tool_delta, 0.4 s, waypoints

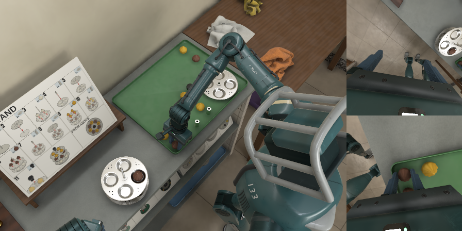R 2 1265 628, -7 99 -7, -75 -1 66, 33. L -225 988 164, 0 100 0, 28 0 96, 110. Base. Camera 1292, -1 86 52, 100 1 0

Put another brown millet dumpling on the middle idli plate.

R500500493500499501495 L500501500 B499500500
